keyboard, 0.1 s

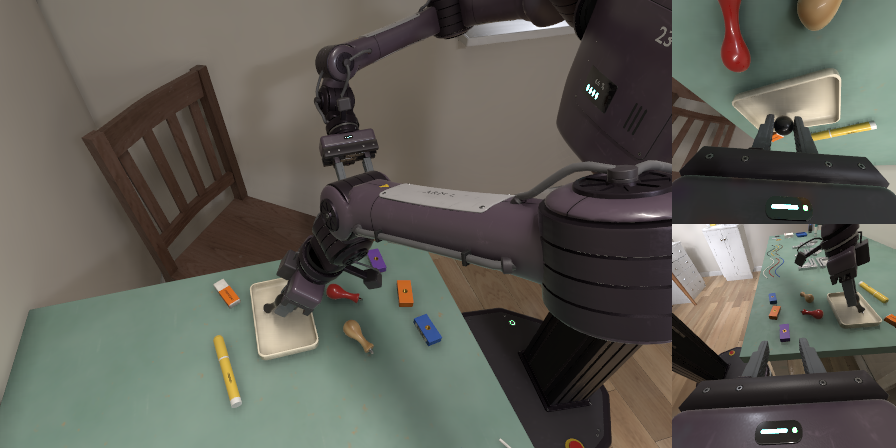R 42 544 630, 23 45 -86, -97 1 -26, 43. L -91 597 408, -46 88 9, -19 0 -98, 27. Camera 642, -1 71 70, 100 1 0

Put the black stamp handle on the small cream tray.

L> d3 f5 s1 x1
